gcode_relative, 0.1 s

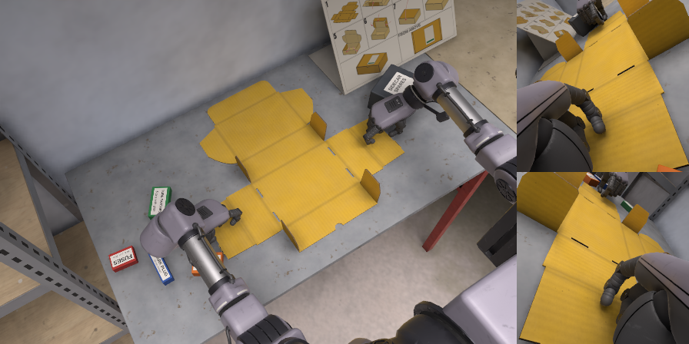R 530 -247 4, 4 12 -99, 27 95 13, 30, tips 14 14 110, 23 74 109, 5 44 74, -11 40 66, -27 38 60. L 528 242 4, 3 -12 -99, -27 95 -12, 30, tips 14 -14 110, 23 -74 110, 5 -44 74, -11 -40 66, -27 -38 60. Base. Camera 72 316 1028, 46 -20 -86, -51 -85 -8

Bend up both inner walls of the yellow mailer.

T1 G91 G1 X0.1 Y1.5 Z8.2 A0.0 B0.0 C0.0 S14.7
T1 M100 (thumb) 0.4 1.1 -0.3
T2 G91 G1 X0.0 Y-1.8 Z7.3 A0.0 B0.0 C0.0 S15.0
T2 M100 (thumb) 0.9 -0.7 -0.5
